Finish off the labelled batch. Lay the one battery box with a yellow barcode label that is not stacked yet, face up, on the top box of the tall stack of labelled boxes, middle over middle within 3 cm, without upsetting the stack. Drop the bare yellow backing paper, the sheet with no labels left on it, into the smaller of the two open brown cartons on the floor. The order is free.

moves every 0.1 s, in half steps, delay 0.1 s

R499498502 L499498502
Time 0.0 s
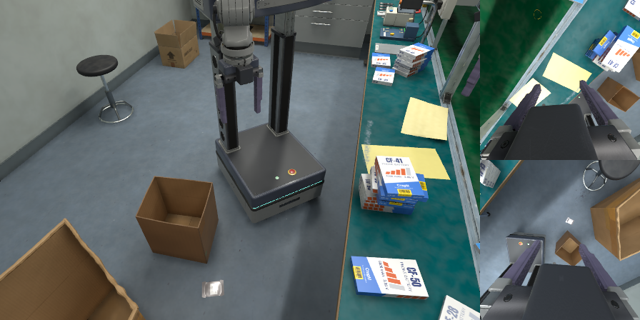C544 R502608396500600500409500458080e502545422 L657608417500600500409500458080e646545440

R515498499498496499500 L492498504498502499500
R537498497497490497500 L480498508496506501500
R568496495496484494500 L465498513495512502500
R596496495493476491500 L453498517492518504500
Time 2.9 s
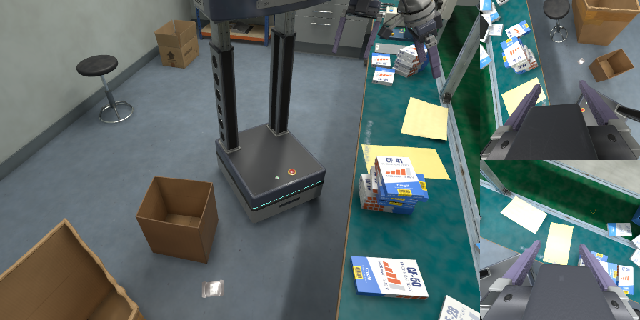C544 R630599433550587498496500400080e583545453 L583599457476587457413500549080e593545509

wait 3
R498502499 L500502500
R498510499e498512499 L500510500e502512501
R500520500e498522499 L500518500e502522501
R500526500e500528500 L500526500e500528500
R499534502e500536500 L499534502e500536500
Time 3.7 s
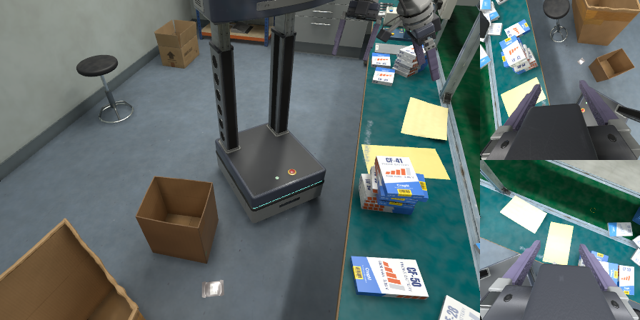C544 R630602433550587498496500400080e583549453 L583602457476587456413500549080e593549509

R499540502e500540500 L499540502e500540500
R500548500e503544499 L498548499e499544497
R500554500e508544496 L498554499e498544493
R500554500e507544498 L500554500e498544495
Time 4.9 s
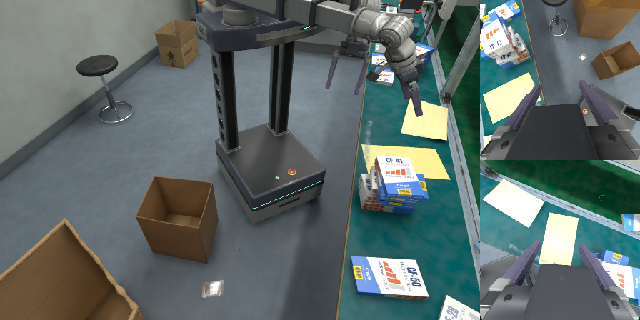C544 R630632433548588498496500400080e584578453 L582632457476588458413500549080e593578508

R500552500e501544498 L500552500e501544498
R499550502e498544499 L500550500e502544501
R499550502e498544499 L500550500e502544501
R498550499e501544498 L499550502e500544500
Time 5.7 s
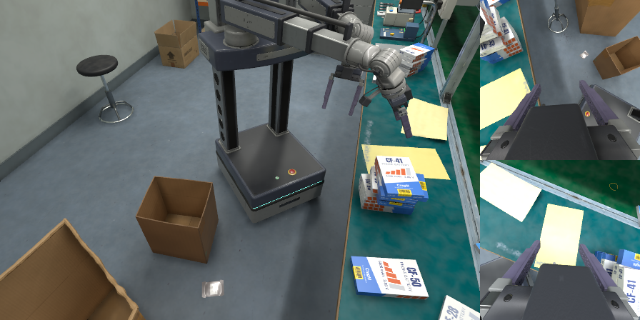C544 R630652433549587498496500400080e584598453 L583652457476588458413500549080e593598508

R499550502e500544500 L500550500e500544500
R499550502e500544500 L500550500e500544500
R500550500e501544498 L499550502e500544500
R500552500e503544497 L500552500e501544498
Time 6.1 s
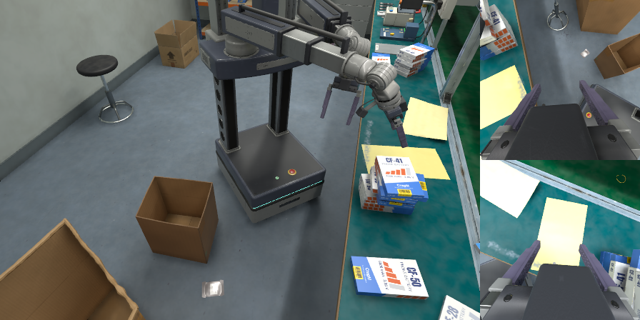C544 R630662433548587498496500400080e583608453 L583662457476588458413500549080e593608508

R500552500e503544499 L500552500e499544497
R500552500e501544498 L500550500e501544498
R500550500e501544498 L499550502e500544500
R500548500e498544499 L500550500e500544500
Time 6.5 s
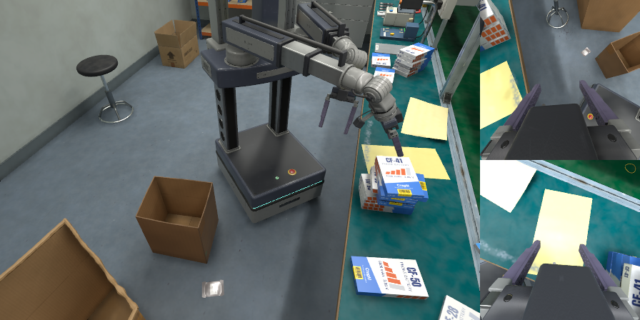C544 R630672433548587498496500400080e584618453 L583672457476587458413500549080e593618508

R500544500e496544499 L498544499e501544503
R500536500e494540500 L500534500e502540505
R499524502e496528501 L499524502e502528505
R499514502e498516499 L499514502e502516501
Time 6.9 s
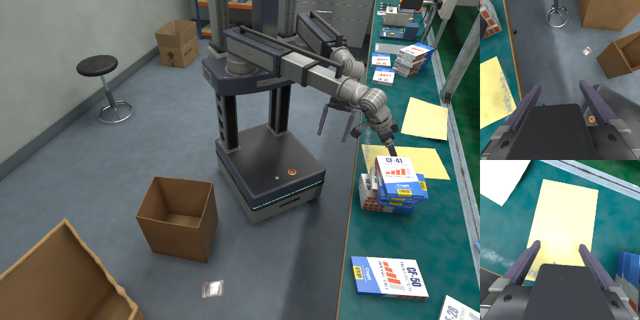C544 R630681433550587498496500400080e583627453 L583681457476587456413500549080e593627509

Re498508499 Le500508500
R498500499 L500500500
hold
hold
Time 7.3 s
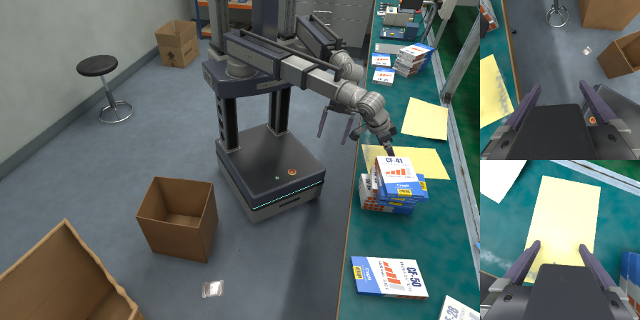C544 R630682433550587498496500400080e583627453 L583682457476587457413500549080e593627509

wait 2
R500500500 L500500500
R500504500 L500502500
R500504500 L500504500
R500506500 L500506500
R500506500 L500506500
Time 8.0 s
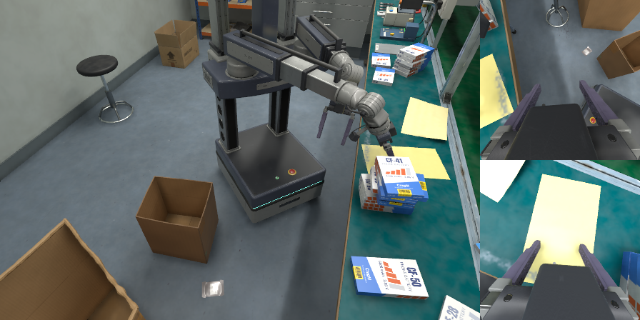C544 R630683433550587498496500400080e583629453 L583683457476587457413500549080e593629509

R500508500 L499508502
R500508500 L499508502
R500498500e500500500 L500498500e500500500
hold
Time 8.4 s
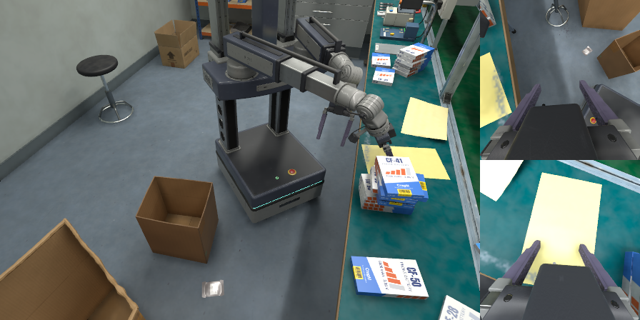C544 R630684433551586498496500400080e582630453 L582684457476587456413500549080e593630509

hold
hold
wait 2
R501500503499500502490
R501500503499500502490
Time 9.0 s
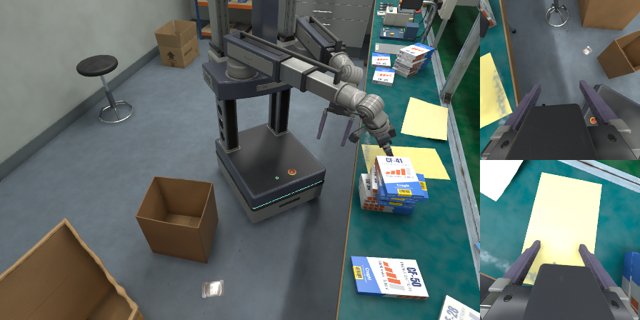C544 R630684433550587498496500400080e583629453 L583684457476587457413500549080e593629509

R501500503500500500490
R500500500500500500490
R501500498500500500490
R501500498500500500490
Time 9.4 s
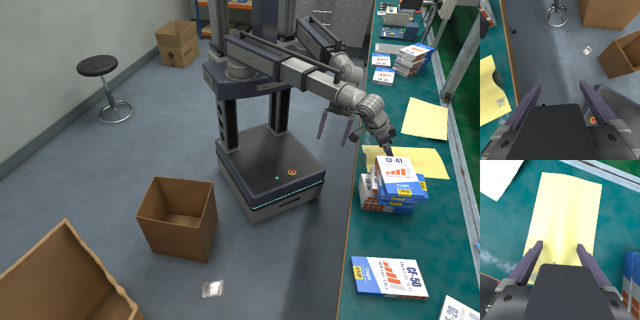C544 R630684433550587498496500400065e583629453 L583684457476587457413500549080e593629509

R500500500500500500490
R500500500500500500490
R500500500500500500490
R500500500500500500490
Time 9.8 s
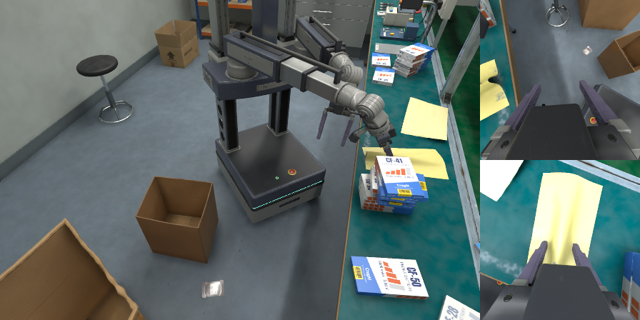C544 R630684433550587498496500400046e583629453 L583684457476587457413500549080e593629509

R500500500500500500490
R500500500500500500490
R500500500500500500490
R500500500500500500490
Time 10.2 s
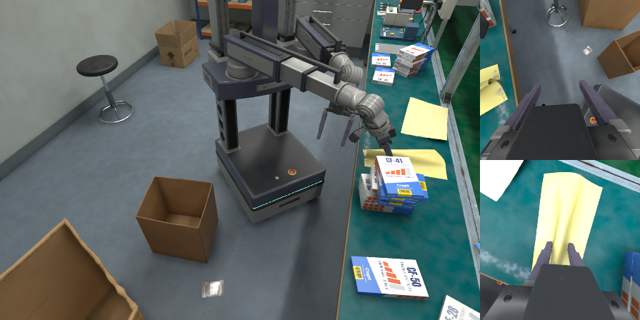C544 R630684433550587498496500400027e583629453 L583684457476587457413500549080e593629509

R500500500500500500490
R500500500500500500490
R500500500500500500492
R500500500500500500494
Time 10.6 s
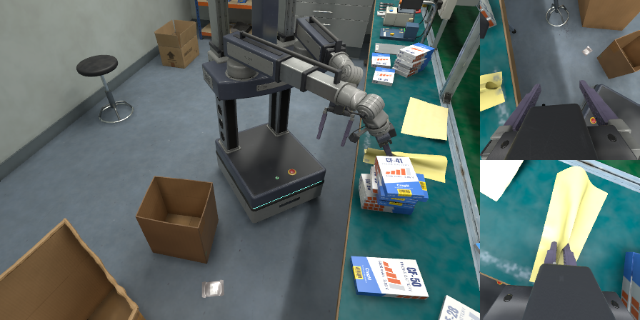C544 R630684433550587498496500400009e583629453 L583684457476587457413500549080e593629509

hold
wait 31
R500498500
R500492500500498494500
R500480500499500485500
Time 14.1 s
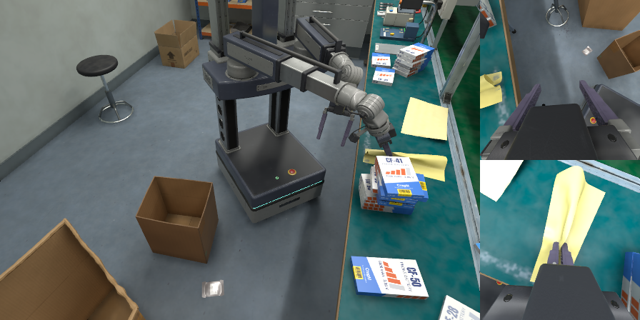C544 R630684433550586498496500400004e582629453 L583684457476587457413500549080e593630509

R497468503498500476495
R495458507498500470500
R493454508499500468500
R490454511500500470500
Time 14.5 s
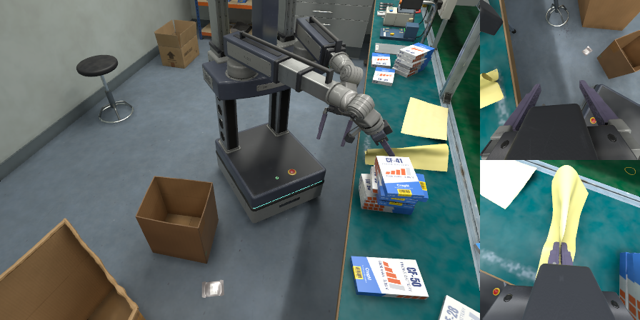C544 R629677433565576497496500400002e572629456 L583684457476587457413500549080e593629509

R489464513499500478500
R489474513499500485500
R495486509
R499494504
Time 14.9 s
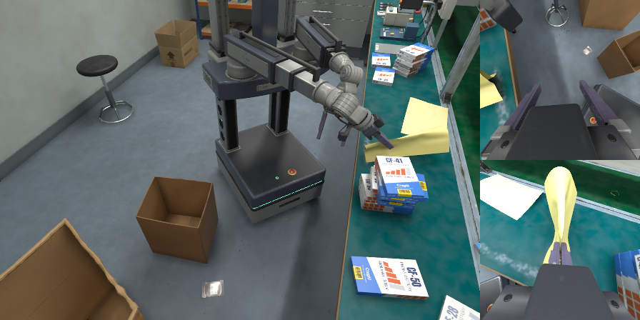C544 R627670436576565497496500400002e565629459 L583684457476587457413500549080e593629509

hold
R500498500500500500500
R496498499
R479500492500504500500
R456500482499506502500
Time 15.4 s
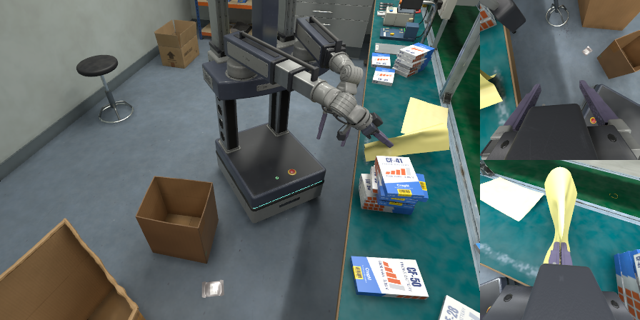C544 R627670436576565497496500400002e564629458 L583684457476587457413500549080e593629509

R427500473499510502500
R404502467499514502500
R387502465499518502500
R378502466497520503500
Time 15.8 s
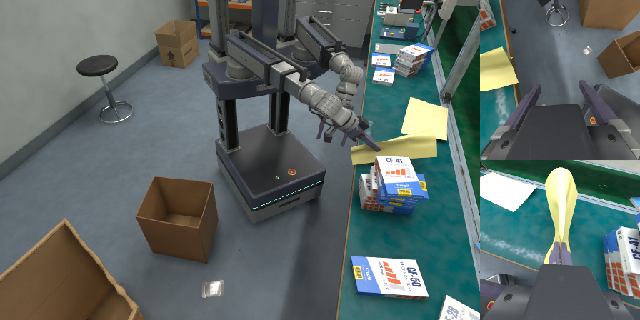C544 R609671430575566490487500401002e548629458 L583684457476587457413500549080e593629509

R374504473497520503500
R372504479499520504500
R371504485499522504500
R371504491499522504500
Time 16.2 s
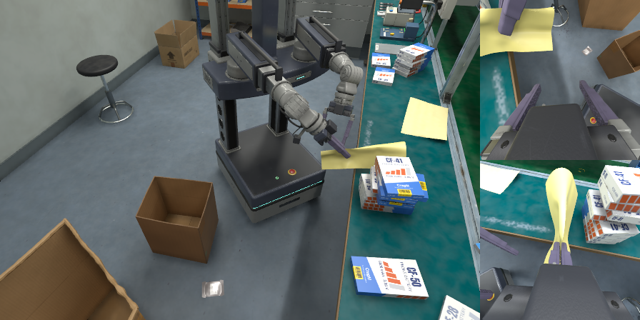C544 R582671424571567478473498404002e527629462 L583684457476587457413500549080e593629509

R371504498501522504500
R370506499501520504500
R371508498500518506500
R371510491499516508500
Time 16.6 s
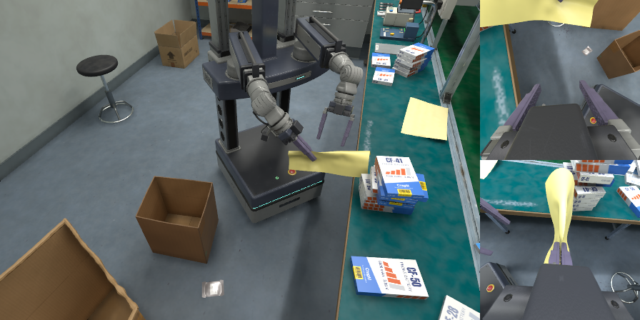C544 R554672423566568468459497409002e508629469 L583684457476587457413500549080e593629509

R369512484500514511500
R372514483500510513500
R371516485502508513500
R370516489502508511500
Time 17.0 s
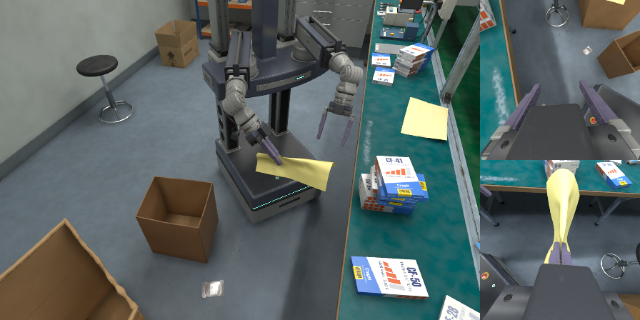C544 R526675420558572462451493413002e491629469 L583684457476587457413500549080e593629509

R370514495502508511500
R372514502503508510500
R373512511505508510500
R372512519505506508500
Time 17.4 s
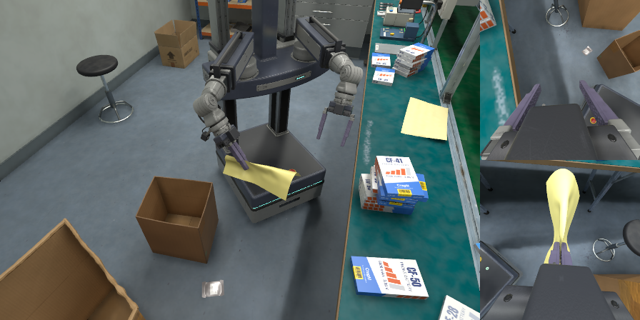C544 R498678420550577461447492416002e472629469 L583684457476587457413500549080e593629509

R373512526505506508500
R376510531505506508500
R377510540505508508500
R381508546506508507500
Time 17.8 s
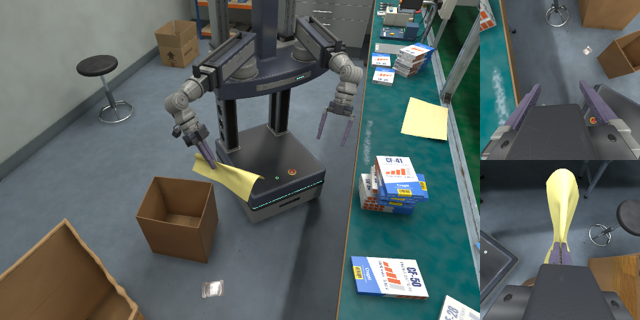C544 R470680426544581461443492418002e454629473 L582684457476587457413500549080e593629509

R385508554507506505500
R387508559507506505500
R391506566505506504500
R395506572505506504500
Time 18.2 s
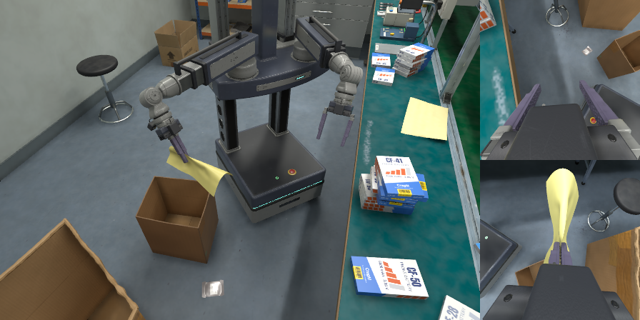C544 R445682438540584463439493421002e435629481 L582684457476587457413500549080e593629509

R401506579506508502500
R406504583506508500500
R409504590506506500500
R414504594506506500500
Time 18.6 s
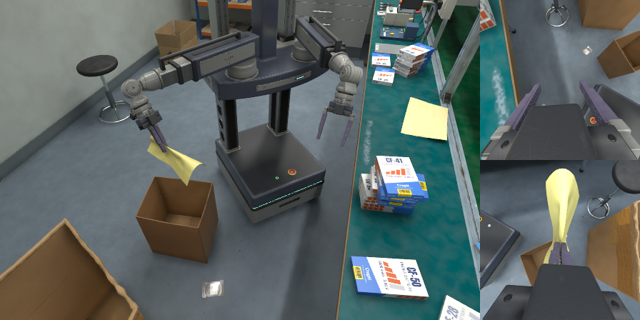C544 R424683455537585464435496424002e419629494 L582684457476587457413500549080e593629509

R423502593506506500500
R434500589504506499500
R452500572504506499500
R469500550503504499500
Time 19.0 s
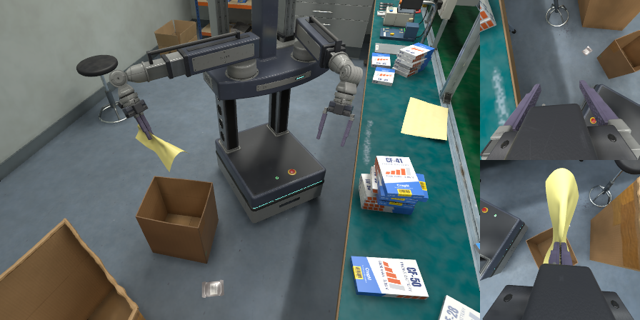C544 R408684475536586465432498427002e408629508 L582684457476587457413500549080e593629509

R486498527
hold
hold
hold
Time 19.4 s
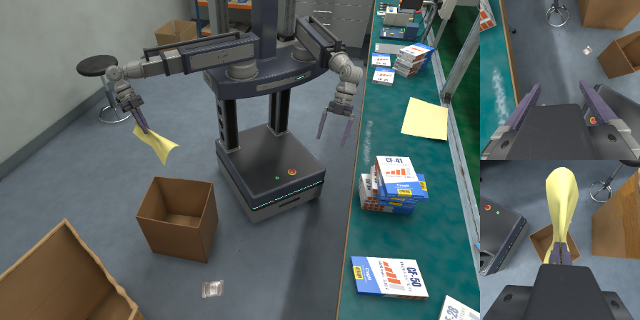C544 R405684480536586465431500428002e406629511 L582684457476587457413500549080e593629509

hold
R500498500
R500500500 L502502501
R500508500e499510497 L502508501e500510500
R503518499e501520498 L502520501e500520500
R503530499e501532498 L501530498e500532500
R502540501e501540498 L501540498e499540497
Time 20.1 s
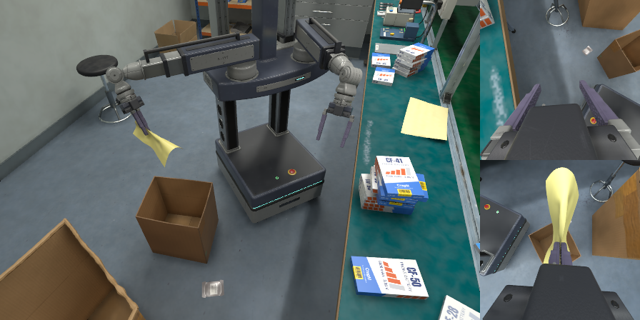C544 R405687479536586465431500428002e406633511 L582687457476587457413500549080e593633509

R500550500e501544496 L500550500e499544497
R500556500e505546493 L502558501e496546492
R502556501e504544495 L502556501e498544493
R502554501e503544497 L502554501e499544496
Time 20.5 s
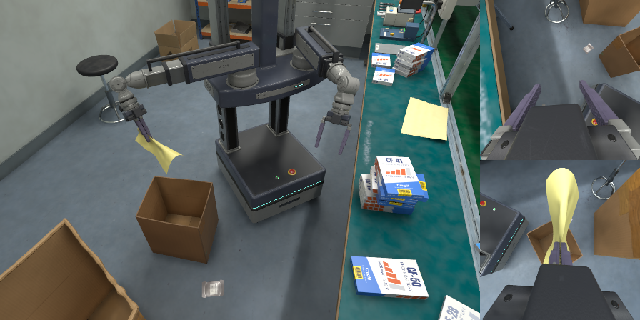C544 R405697480535587466431500428002e406643510 L582697457476588458413500549080e593643508

R503552499e501544498 L502552501e500544500
R501550498e499544497 L503552499e501544498
R500550500e498544499 L503552499e500544500
R500552500e501544498 L500554500e499544497
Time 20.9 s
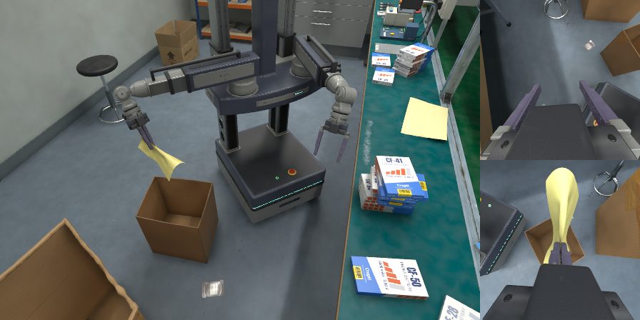C544 R405707479535587466431500428002e406653510 L583707457477588458413500549080e593653508

R502552501e501544498 L500552500e498544499
R502550501e501544498 L502552501e500544500
R502552501e501544498 L502552501e501544498
R500552500e501544498 L500554500e499544497
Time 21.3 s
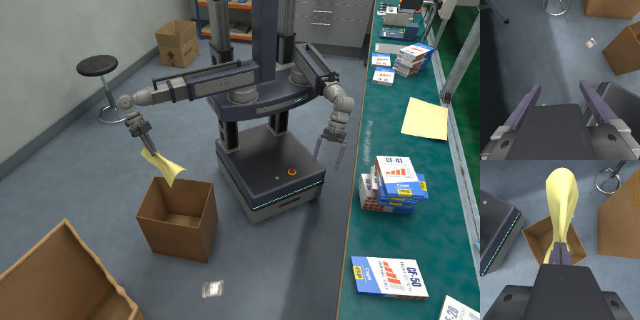C544 R405717480535587466431500428002e406664510 L582717457477588458413500549080e593664508

R500552500e501544498 L501552498e499544497
R500552500e501544498 L503552499e501544498
R503550499e501544498 L502550501e500544500
R503550499e501544498 L502550501e500544500
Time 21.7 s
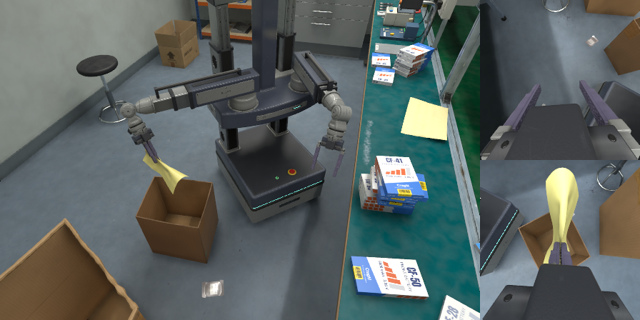C544 R405727480535587466431500428002e406673510 L582727457477588458413500549080e593673508

R502546501e497544501 L502548501e501544503
R500538500e494544504 L500538500e502544505
R500524500499500497500e495530502 L500526500e501530504
R500510500
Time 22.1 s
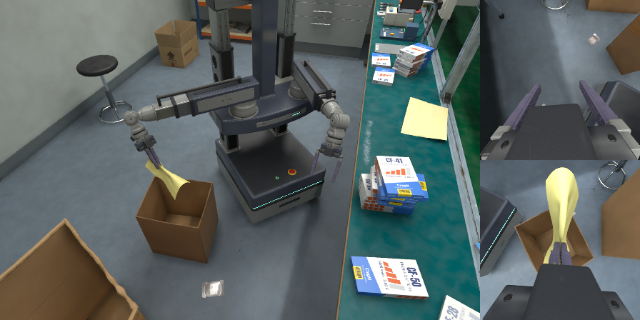C544 R405736479536587465431500428002e406682511 L582736457476587456413500549080e593682509

hold
hold
R502498501
hold
R502498501500500500540
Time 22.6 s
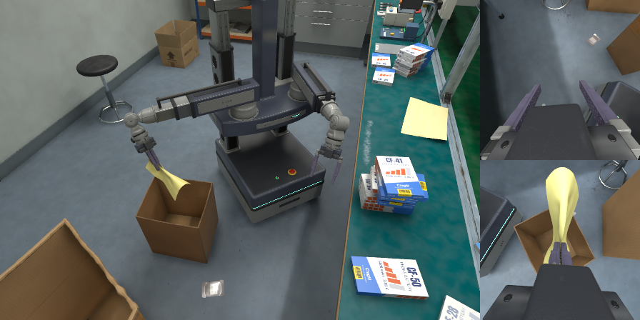C544 R405737480536587466431500427002e406682510 L582737457476587457413500549080e593682509

R500498500500500500540
R500498500500500500540
R502498501500500500540
R502498501500500500540
R500498500500500500534
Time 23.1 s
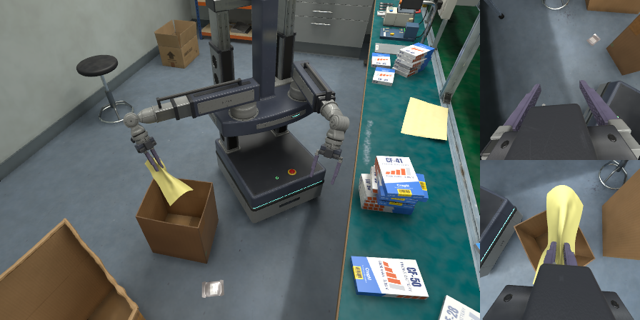C544 R405737480536587466431500427023e406682510 L582737457476587457413500549080e593682509

hold
hold
hold
hold
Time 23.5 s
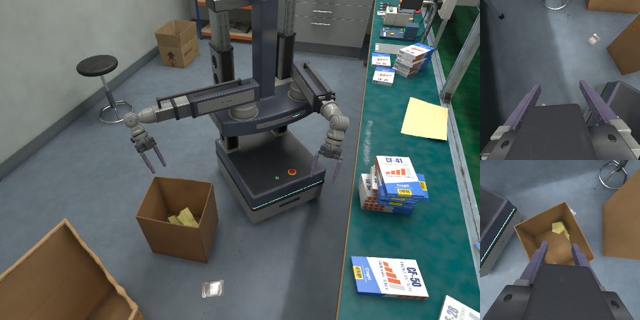C544 R405737480536587466431500427048e405682510 L582737457476587457413500549080e593682509

hold
hold
hold
hold
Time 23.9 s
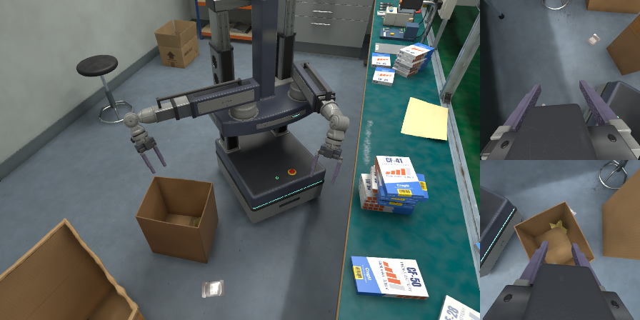C544 R405737480536587466431500427048e405682510 L582737457476587457413500549080e593682509

R504498499
hold
hold
hold
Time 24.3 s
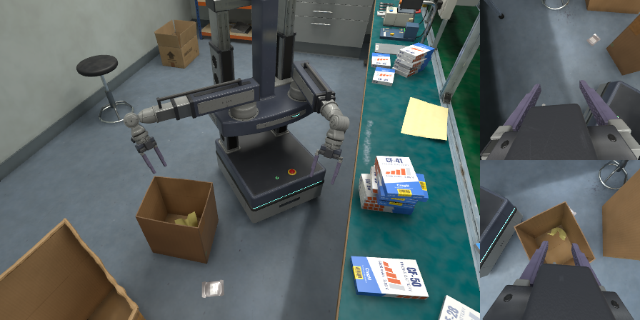C544 R405737480536587466431500427048e406682510 L582737457476587457413500549080e593682509

hold
hold
hold
hold
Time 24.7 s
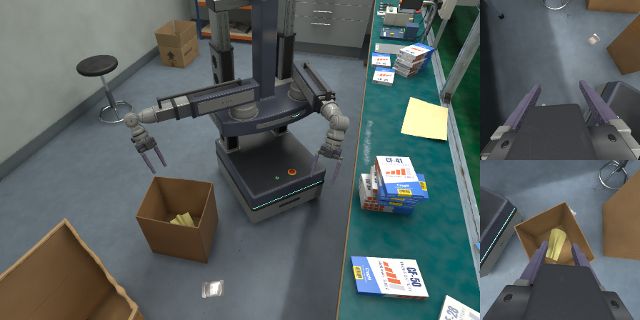C544 R405737479536587466431500427048e406682510 L582737457476587457413500549080e593682509

hold
R504496476499504497532
R508492450495506496500
R514488420494510493500
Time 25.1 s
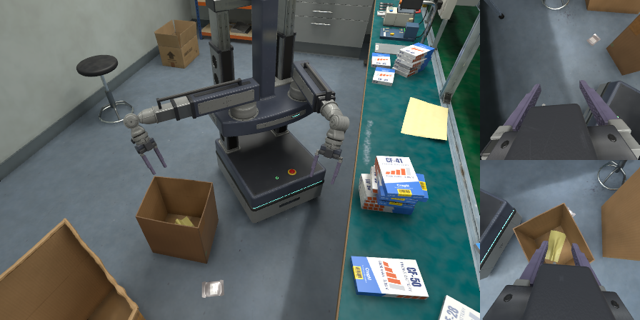C544 R406736474537586464430500429048e406682507 L582737457476587457413500549080e593682509

R521484397493512489500
R531480381493514485500
R537478375492514482500
R546474374492514482500
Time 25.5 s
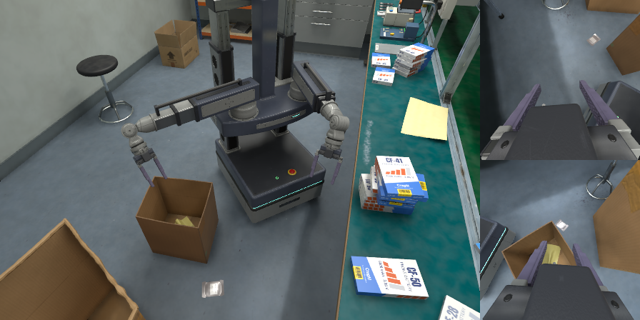C544 R412733450541580457423505436062e408682491 L582737457476587457413500549080e593682509

R552472376492514480500
R558472381495514479500
R564470383496514477500
R569468387496514475500
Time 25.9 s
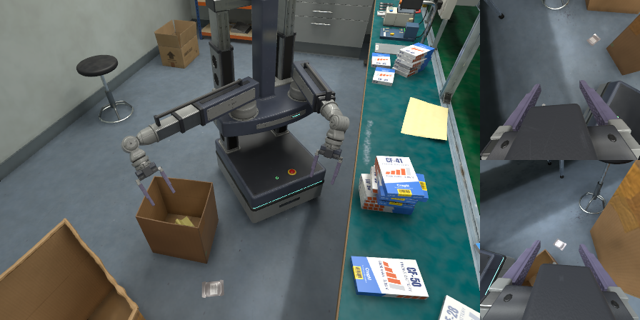C544 R424727424548572450419515444080e413682472 L582737457476587457413500549080e593682509

R574466391497512473500
R579466395500510472500
R584464399500510472500
R587464402500510470500
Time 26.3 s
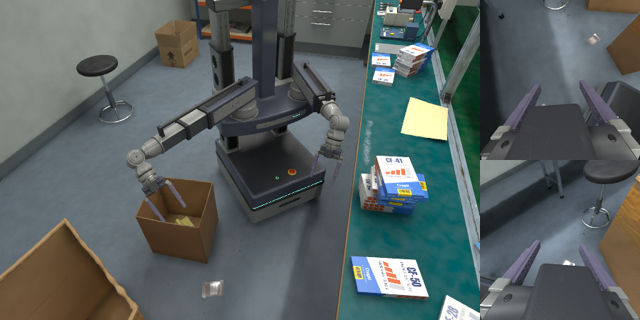C544 R441721401557561445419531450080e422682454 L582737457476587457413500549080e593682509

R591462408502510471500
R596462412505508470500
R599462415505506468500
R602460420507506469500
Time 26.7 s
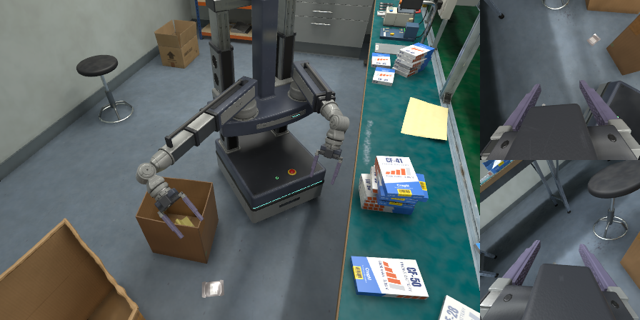C544 R461714382566550444425551457080e433682438 L582737457476587457413500549080e593682509

R607460424508506467500
R609460429510504467500
R611460434512504466500
R614460439512502466500
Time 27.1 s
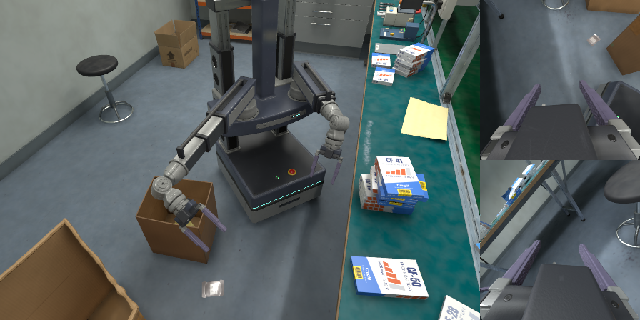C544 R485706366575537445439571465080e448682424 L582737457476587457413500549080e593682509

R616460445514502467500
R619460448517500466500
R620458452517500466500
R620458457519500466500
